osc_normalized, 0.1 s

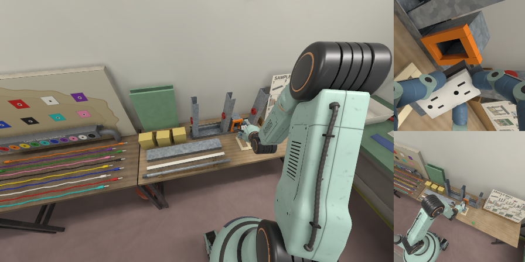R 503 -184 153, 81 -19 -55, 19 -81 55, 34, tips 0 -25 146, 21 12 145, -22 13 146. Base. Head -12 50. Camera 44 194 759, 63 -13 -77, -21 -98 0

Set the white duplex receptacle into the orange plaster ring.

[0.031, 0.008, -0.076, 0.033, -0.222, 0.024, 0.73, 0.000, 0.000, 0.000, 0.000, 0.000, 0.000, 0.000, 0.000, 0.000, 0.000, 0.000, 0.000, 0.000, 0.000]
